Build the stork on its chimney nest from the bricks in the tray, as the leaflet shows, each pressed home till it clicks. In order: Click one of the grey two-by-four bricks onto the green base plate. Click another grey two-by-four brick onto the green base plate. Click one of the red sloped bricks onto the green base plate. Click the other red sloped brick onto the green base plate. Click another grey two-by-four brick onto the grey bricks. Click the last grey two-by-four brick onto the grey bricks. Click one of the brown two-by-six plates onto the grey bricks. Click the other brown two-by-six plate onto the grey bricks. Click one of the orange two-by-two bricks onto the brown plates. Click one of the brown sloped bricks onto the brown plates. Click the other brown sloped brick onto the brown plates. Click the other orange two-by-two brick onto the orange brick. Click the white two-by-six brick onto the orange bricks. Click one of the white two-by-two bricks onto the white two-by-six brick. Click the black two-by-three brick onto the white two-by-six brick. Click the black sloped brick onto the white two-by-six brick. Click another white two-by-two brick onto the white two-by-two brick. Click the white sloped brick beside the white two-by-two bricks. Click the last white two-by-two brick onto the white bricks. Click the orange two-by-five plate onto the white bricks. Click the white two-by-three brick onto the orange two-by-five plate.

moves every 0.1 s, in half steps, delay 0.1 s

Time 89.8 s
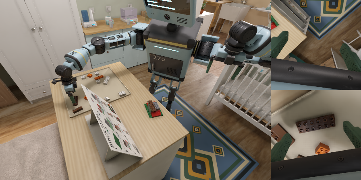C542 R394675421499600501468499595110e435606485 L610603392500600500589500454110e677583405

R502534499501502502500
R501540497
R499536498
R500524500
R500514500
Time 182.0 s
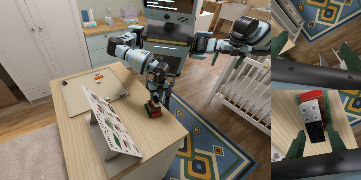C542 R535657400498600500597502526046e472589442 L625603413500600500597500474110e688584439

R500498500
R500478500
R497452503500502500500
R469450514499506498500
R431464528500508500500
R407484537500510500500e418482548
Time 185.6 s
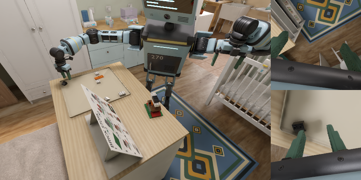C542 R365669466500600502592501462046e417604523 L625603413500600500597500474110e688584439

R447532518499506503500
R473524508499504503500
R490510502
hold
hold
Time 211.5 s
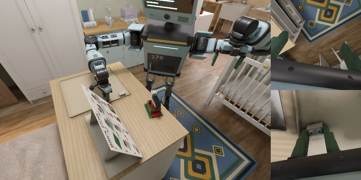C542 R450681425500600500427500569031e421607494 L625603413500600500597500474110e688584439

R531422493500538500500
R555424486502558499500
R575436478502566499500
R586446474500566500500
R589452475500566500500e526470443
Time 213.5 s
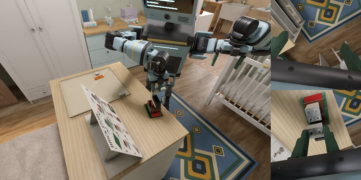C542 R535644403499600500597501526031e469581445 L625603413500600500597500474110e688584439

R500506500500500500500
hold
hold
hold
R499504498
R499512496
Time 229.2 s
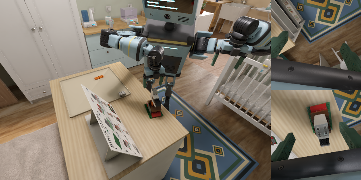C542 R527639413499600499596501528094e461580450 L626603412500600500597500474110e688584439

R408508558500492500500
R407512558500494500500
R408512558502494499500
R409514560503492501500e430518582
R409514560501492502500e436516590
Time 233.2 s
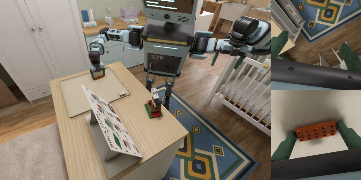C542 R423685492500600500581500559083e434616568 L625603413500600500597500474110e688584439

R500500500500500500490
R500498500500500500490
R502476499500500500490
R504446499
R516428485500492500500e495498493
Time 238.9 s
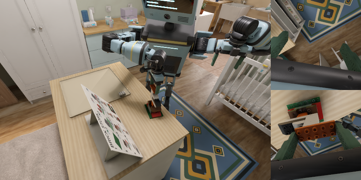C542 R533645411499600499474500596079e464585446 L625603413500600500597500474110e688584439

hold
hold
hold
R500500500500500500515
hold
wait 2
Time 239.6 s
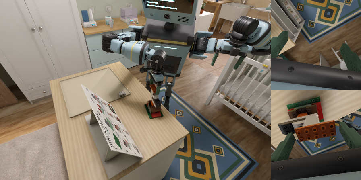C542 R533645411499600499474500596094e464585446 L625603413500600500597500474110e688584439

R500490500
R500466500
R486454507500498500500
R454468526502494499500
R426492541502492499500e429500544
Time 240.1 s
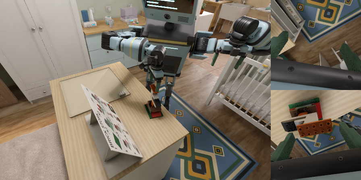C542 R530638412499600499472500596094e463582448 L626603413500600500597500474110e688584439

R411514548500492500500e419506556
R410528551500492500500e419516562
R416538549500490500500e424526565
R418546548500490500500e429534567
R421552545501492502500e439532566
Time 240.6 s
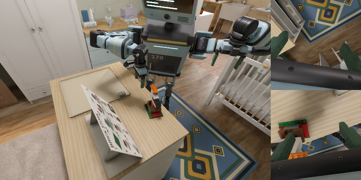C542 R507644425500600499464501593094e442586463 L625603413500600500597500474110e688584439

R422562544503492501500
R426566541502492499500
R429568539500492500500
R431570539501492502500
R441566535501492502500
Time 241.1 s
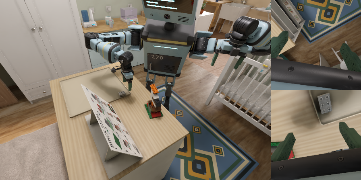C542 R486661436500600500457500590094e426596482 L625603413500600500597500474110e688584439

R460560524500494500500
R477546513500496500500e491514522
R489524504
hold
hold
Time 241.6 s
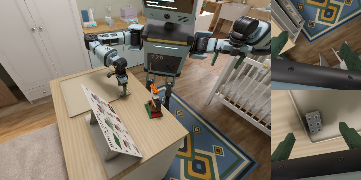C542 R478673440500600500453500588094e422603491 L625603413500600500597500474110e688584439

hold
R501506497500500500460
R500516494500500500460
R499534496500500500460
R499544498
R500538500
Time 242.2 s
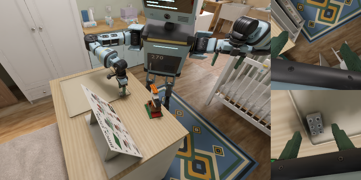C542 R478677440500600500453500588057e422604490 L625603413500600500597500474110e688584439

R500526500
R500512500
hold
R500500500
hold
R500500500500500500460
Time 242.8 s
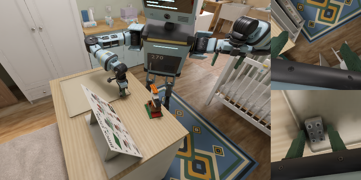C542 R478683440500600500453500588046e422607490 L625603413500600500597500474110e688584439

R500500500500500500460
R500500500500500500462
hold
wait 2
R500496500
R500472500
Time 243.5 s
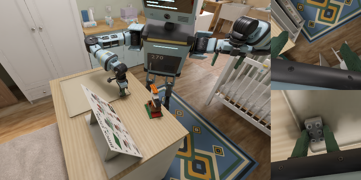C542 R478683440500600500453500588031e422607490 L625603413500600500597500474110e688584439

R502446499500498500500
R514424493500482500500e504464492
R528412483500462500500e512456474
R543414473500452500500e520460456
R556422466502450499500e528462443
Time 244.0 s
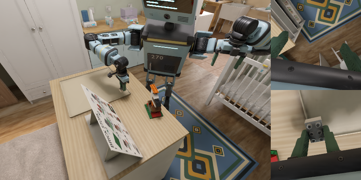C542 R481667438500600499441500581031e423600488 L625603413500600500597500474110e688584439

R563426464502450499500e536462435
R564426461500452500500e542460435
R566432460500452500500e548460435
R568436460500450500500
R572440458500450500500
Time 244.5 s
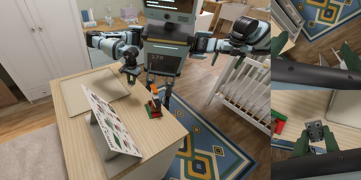C542 R498647428499600500411499546031e434589471 L625603413500600500597500474110e688584439

R575444455498452501500
R579456453498452501500
R582464450499450498500e574482440
R584470449499452498500e580484445
R579476453497456499500e578486452
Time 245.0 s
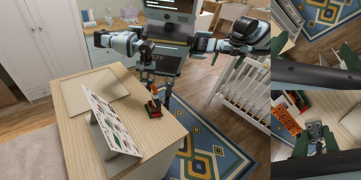C542 R519634416499600500400499501031e452583455 L625603413500600500597500474110e688584439

R563494464498466501500
R541508474498480501500
R519514487499492498500
R505510496
R500506500
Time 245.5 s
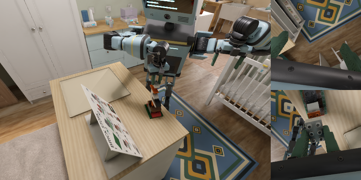C542 R534633408499600499403499475031e466582446 L625603413500600500597500474110e688584439

R500504500
R500502500
hold
hold
R497512499500498500500
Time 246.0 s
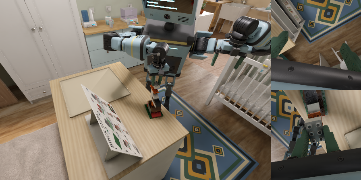C542 R534633408499600499403499475031e466583446 L625603413500600500597500474110e688584439

R497524499
R499526498
R499520498
R500516500
R500512500
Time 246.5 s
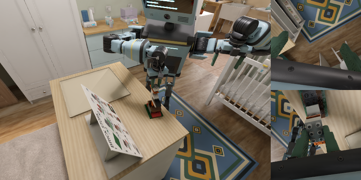C542 R533639408499600499403499474031e465586445 L625603413500600500597500474110e688584439

R500508500
R500508500
R500512500
R501518497
R500522496501500502500
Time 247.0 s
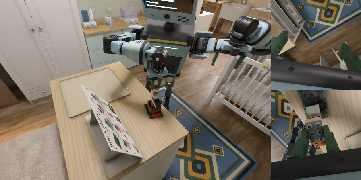C542 R533640408500600499404499474031e465587445 L625603413500600500597500474110e688584439

R500526496
hold
R500520496
R500514496e500500500
R499506498e497494503
R499504498
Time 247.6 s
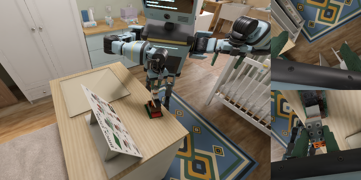C542 R533641408499600500404499474031e466587445 L625603413500600500597500474110e688584439

hold
hold
hold
R500500500500500500500
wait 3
R500500500500500500540
R500500500500500500540
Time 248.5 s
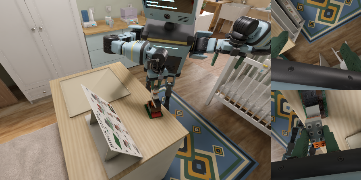C542 R533641408499600500404499474031e465587445 L625603413500600500597500474110e688584439

R500500500500500500540
R500500500500500500531
hold
hold
R500492500
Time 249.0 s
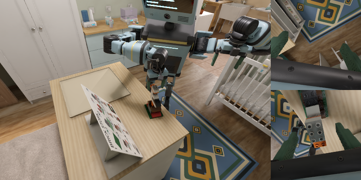C542 R533641408499600500404499474080e465587445 L625603413500600500597500474110e688584439

R499468498
R493448503
R470438516
R445446529e452476533
R425464539e433484549
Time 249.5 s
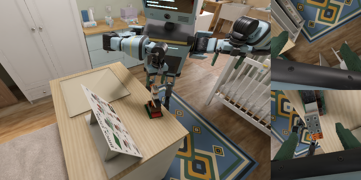C542 R531632409499600500404499474080e463583447 L626603412500600500597500474110e688584439

R414484545e427492555
R416492544
R425490539
R443492530
R463496520
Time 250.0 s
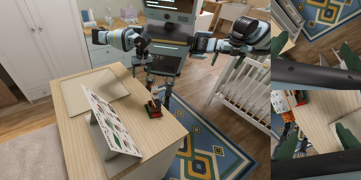C542 R509625419499600499404499474080e445581461 L625603413500600500597500474110e688584439

R482500509
R496500501
hold
hold
hold
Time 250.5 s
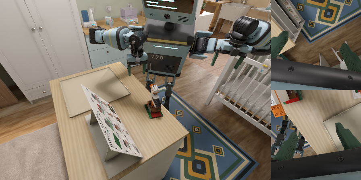C542 R504625422499600500404499474080e441582465 L625603413500600500597500474110e688584439

hold
hold
hold
hold
hold
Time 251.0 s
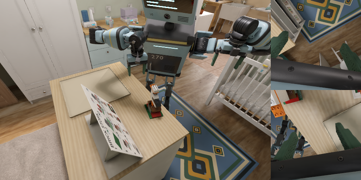C542 R504625422499600500404499474080e441582465 L625603413500600500597500474110e688584439

hold
hold
hold
hold
hold
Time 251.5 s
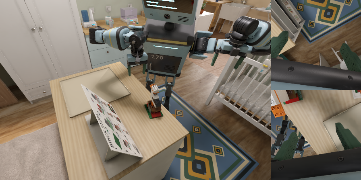C542 R504625422499600500404499474080e441582465 L625603413500600500597500474110e688584439

done
